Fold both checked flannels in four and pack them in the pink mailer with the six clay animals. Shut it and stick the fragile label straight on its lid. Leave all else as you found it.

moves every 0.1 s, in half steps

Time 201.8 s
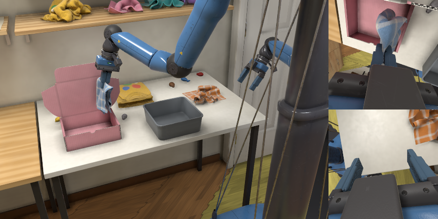C528 R601669621446582480464500593094e647614555 L432643568473596489589529534007e514605533

L419524471499500506500
L419532471499500506500
L424540472499500506500
L431546476
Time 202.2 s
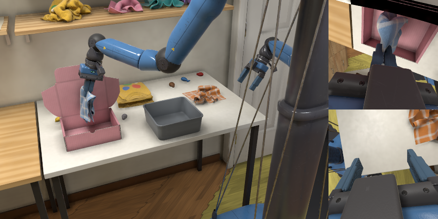C528 R601669621446582480464500593094e647614555 L415650561470594487588533534007e504600533

L444548481500500504500
L460550486
L473546491
L482536494
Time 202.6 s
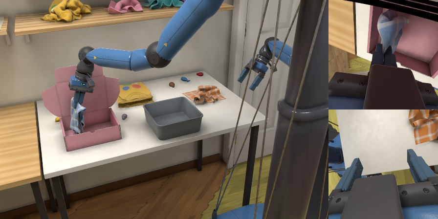C528 R601669621446582480464500593094e647614555 L405661558468594487588534534007e496594534

L491520499
hold
hold
hold
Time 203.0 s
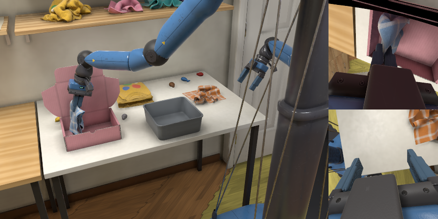C528 R601669621446582479464500593094e647614555 L403664557468594487588534534007e494593534

hold
hold
hold
hold
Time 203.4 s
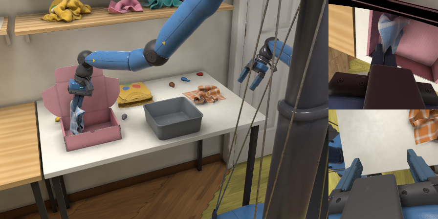C528 R601669621446582479464500593094e647614555 L403664558468594487588534534007e494593534

hold
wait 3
L503512499
L508524502
L516536505
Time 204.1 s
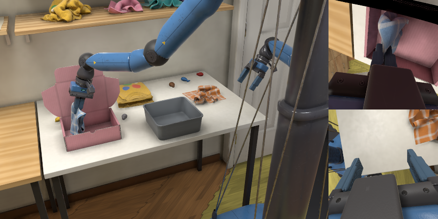C528 R601669621446582480464500593094e647614555 L404667558468594487588535534007e494593534

L521542508
L529542510
L532538512
L534538513
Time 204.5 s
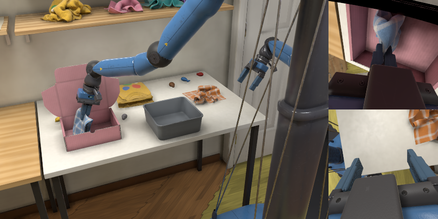C528 R601669621446582479464500593094e647614555 L411677560468594487588534534007e497595535

L534536513501500498500
L537536512
L539536513501500498500
L538534515501500498500
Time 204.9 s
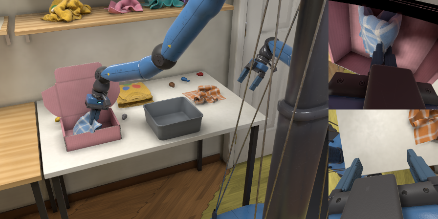C528 R601669621446582479464500593094e647614555 L419685563469594488588533534007e501598536

L536534514502500497500
L532532512502500497500
L528528512502500497500
L523524509502500497500
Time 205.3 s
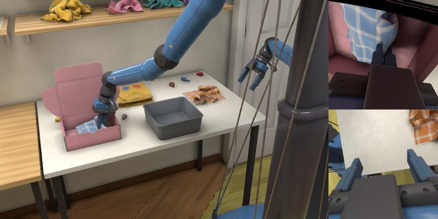C528 R601669621446582479464500593094e647614555 L426692566472595489589530534007e504598537

L515516506502500497500
L510508503
hold
hold
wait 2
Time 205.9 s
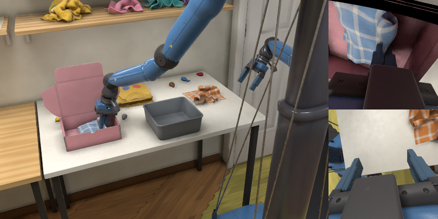C528 R601669621446582479464500593094e647614555 L427693567473596489589529535007e504598537

L498500499500500500510
hold
L500498500500502500513
L504494500
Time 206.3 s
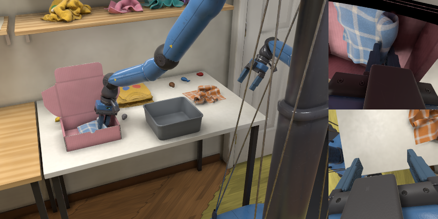C528 R601669621446582479464500593094e647614555 L427693567473596490589529534020e504598537

L510486503501500498500
L515474506502500497500
L521464508501500494500
L519454507502500492500
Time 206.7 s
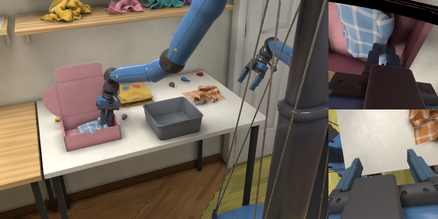C528 R601669621446582479464500593094e647614555 L431687568476597491590526534020e509602535

L515446502503500490508
L510438499503500488500
L506432497500500484516
L505432496498498483500
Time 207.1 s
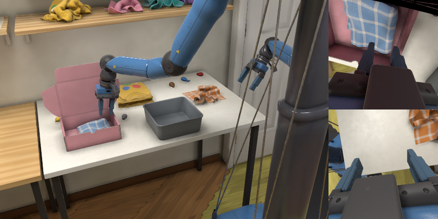C528 R601669621446582479464500593094e647614555 L433672568486599492592516535036e511603533

L502438497496498484504
L500448496494500487500
L502460497494500490500
L501478498
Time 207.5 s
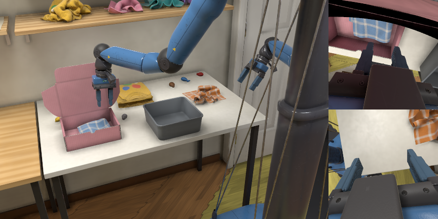C528 R601669621446582479464500593094e647614555 L434662567494599489593509535040e507601534

hold
L501500498
hold
R500500500500500500497 L504500500
R498500503502500497500 L523500509501506498500
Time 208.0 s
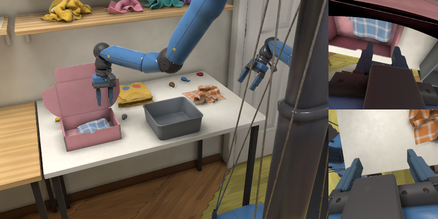C528 R601669621447582480464500593094e647614555 L435662568495599489594509534040e507601534

R495500509501500494500 L547500518504514498503
R492500514502500492500 L570498527505522496500
R491500516504500489489 L587498533506528494500
R490500517505500487500 L592500537507530495500
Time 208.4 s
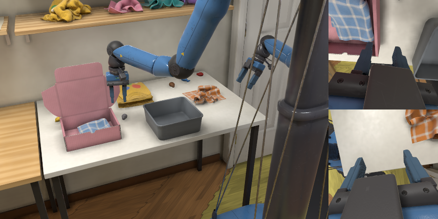C528 R599670624453586482464500593080e646614557 L451662574496600494598505517043e517606532

R490500517505500487495 L592500537509530493500
R488500516505500487500 L589500538507530492500
R486500515505500487495 L586502539506532494500
R488500516504500489500 L582502539505534496500
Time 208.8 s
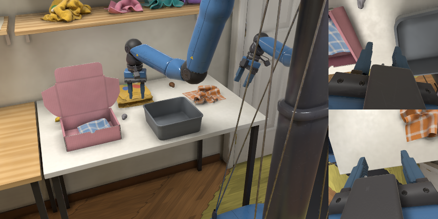C528 R596670628462591485464500593070e645613560 L471662583499600499600501493043e528610529

R488500516504500489497 L579500539502536497500
R488502516505500487500 L578500541501536498500
R488502516505500487497 L576502540501536498500
R487502514504500489500 L572502540501538498500
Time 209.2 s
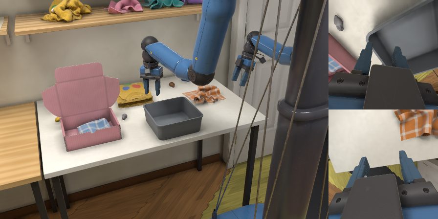C528 R593670631471595489464500593064e642613564 L488662592500600500594500465043e535612528

R487502514504500489497 L570504539500538500500
R486502515505500487500 L571506541500538500500
R486502515505500487497 L571504541501538498500
R487504514505500487500 L570504543501538498500
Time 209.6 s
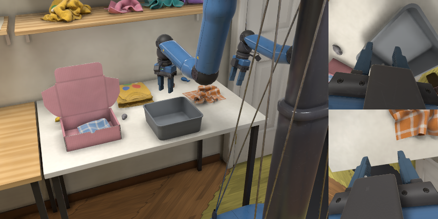C528 R590671635480598492464500593058e639612568 L503663601500600500579500439043e538612529

R487504514504500489497 L571506544501536498503
R486506513504500489500 L574510543500536500500
R486506513505500487500 L574512543500534500504
R484510511505500487500 L575520546501534498500
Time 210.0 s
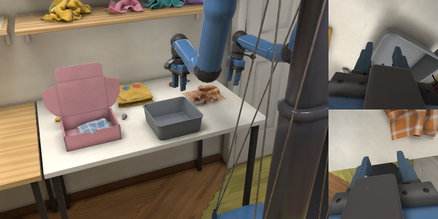C528 R587673637490599496464500593055e635611571 L520666611499600499560500420046e541611533

R482510510504500489496 L574528548501532498506
R483512509504500489500 L570534546501530498500
R485512510506500490500 L564534542501526498500
R489510507504500493500 L550530534500520500500
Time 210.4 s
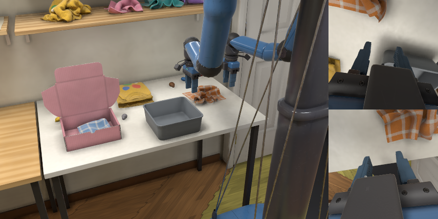C528 R584675640498600499464500593051e631609575 L535673620500600499541499409049e544609541

R491506504501500494500 L535522523500516500500
L519510511
R498500499 L507502504503502499500
hold
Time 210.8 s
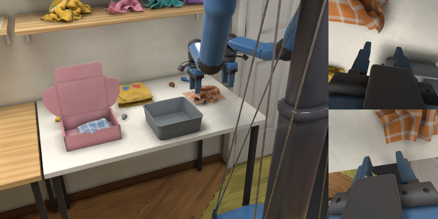C528 R583676640500600499464501593051e629608576 L538676623500600500536500407049e545608544

hold
R496512502502500501497 L503510499500508500500
R490524506502500501495 L506524501500516500497
R486534508 L508536502500524500500
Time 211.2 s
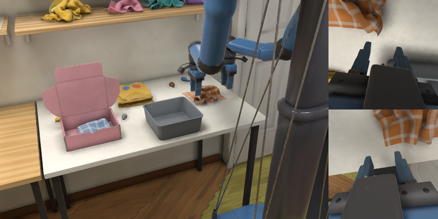C528 R581680641500600500464500593046e628608577 L539679623500600500528500404049e545608544

R484542507 L508542502500528500500
R489546503 L507546500501526498500
R494546503 L504548498501520498500
R497544501 L501544498500512500500
